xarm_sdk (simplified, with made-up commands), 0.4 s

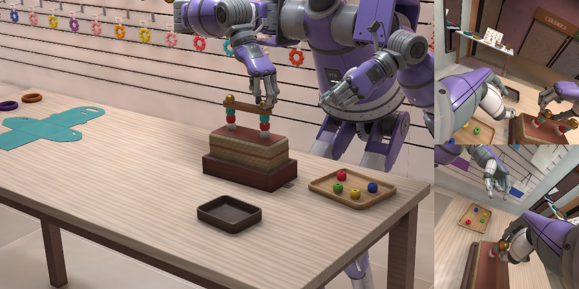R 542 107 203, 0 -1 -100, 41 91 -1, 28, tips 14 26 124, 24 68 125, 7 69 125, -10 40 64. L 513 259 226, 30 -76 -57, -93 -37 0, 22, tips 15 -21 125, 15 -73 125, 6 -44 74, -10 -40 66. Base. Camera 1856 1077 736, -71 -60 -36, -63 77 -5
right.set_servo_cartesian([542.3, 107.0, 203.4, -179.4, 0.0, 155.8])
right.set_gripper_position(247)
right.move_thumb(14.4, 25.6, 124.0)
right.move_index(23.5, 68.3, 125.1)
right.move_middle(6.5, 68.8, 125.0)
right.move_ring(-9.7, 40.1, 64.1)
left.set_servo_cartesian([513.1, 259.0, 225.9, 179.8, -55.1, -68.1])
left.set_gripper_position(194)
left.move_thumb(15.1, -21.2, 124.6)
left.move_index(15.2, -72.5, 125.3)
left.move_middle(6.2, -43.6, 73.9)
left.move_ring(-10.1, -40.3, 66.1)
base.move(0.0, 0.0, 0.0)

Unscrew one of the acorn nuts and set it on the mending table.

right.set_servo_cartesian([541.6, 109.0, 203.8, -179.4, -0.2, 107.0])
right.set_gripper_position(255)
right.move_thumb(15.4, 24.7, 124.0)
right.move_middle(6.5, 69.0, 125.0)
right.move_ring(-9.7, 40.1, 66.3)
left.set_servo_cartesian([513.3, 259.4, 225.8, 179.9, -55.0, -68.1])
left.set_gripper_position(197)
left.move_thumb(15.2, -20.8, 124.6)
left.move_index(15.0, -72.7, 125.3)
left.move_middle(6.1, -43.4, 73.2)
left.move_ring(-10.1, -40.3, 66.2)
base.move(0.0, 0.1, 0.0)
